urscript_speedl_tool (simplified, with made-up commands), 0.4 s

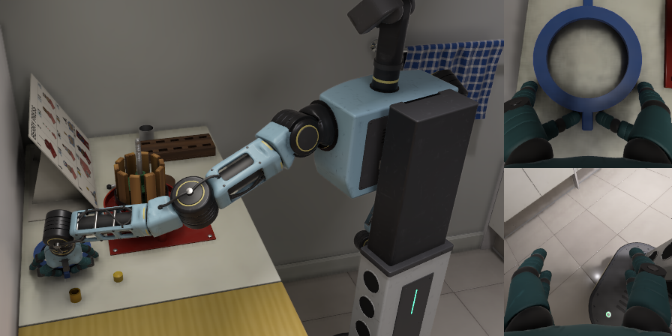R 536 1333 1456, 67 72 -20, -41 13 -90, 112, tips 19 -66 131, 19 66 131, -19 66 131, -19 -66 131. L -433 1031 1188, -16 88 44, 94 0 35, 112, tips 18 75 127, 19 -76 126, -19 -18 109, -19 18 109. Base. Camera 1857, 2 52 85, 100 -3 0

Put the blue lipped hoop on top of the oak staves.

right: speedl(in_tool([0.000, 0.000, 0.000, 0.00, 0.00, 0.00]), a=5)
right: rq_move(0)
right: set_thumb([0.000, 0.000, 0.000])
right: set_index([0.000, 0.000, 0.000])
right: set_middle([0.000, 0.000, 0.000])
right: set_ring([0.000, 0.000, 0.000])
left: speedl(in_tool([-0.001, 0.002, 0.002, 0.00, 0.00, 0.00]), a=5)
left: rq_move(9)
left: set_thumb([0.000, -0.034, 0.011])
left: set_index([0.000, 0.036, 0.013])
left: set_middle([0.000, 0.013, 0.000])
left: set_ring([0.000, -0.013, 0.000])
set_base([0.000, 0.000, 0.000])
